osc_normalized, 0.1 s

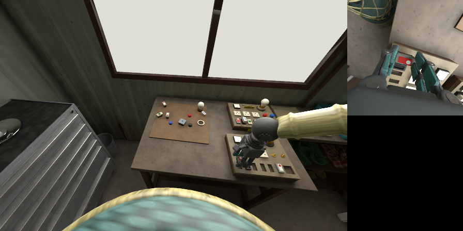R 472 -255 104, 1 1 -100, 100 10 1, 44. Base. Camera 129 12 691, 70 12 -71, 17 -99 0

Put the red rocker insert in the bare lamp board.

[-0.007, -0.010, -0.025, 0.000, 0.002, -0.009, 0.43, 0.000, 0.000, 0.000]
